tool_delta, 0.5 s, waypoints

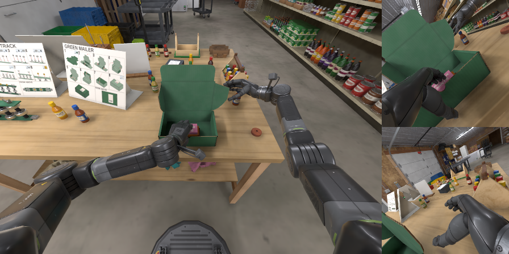R 185 404 597, -92 40 -1, -7 -14 99, 86, tips 15 -4 124, 21 97 126, 4 97 126, -12 98 122, -28 99 105. L -17 498 381, 9 93 36, -24 37 -90, 86, tips 15 3 125, 21 -97 125, 4 -99 125, -12 -98 122, -28 -97 106. Base. Head 0 46. Camera 1381, 0 75 67, 100 0 0

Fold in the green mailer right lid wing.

R515499539500500500501t500500500i500499500m500500500r500500500l500500500 L499504507496500500496t501499500i500501500m500506501r499500500l500498500 B500500500
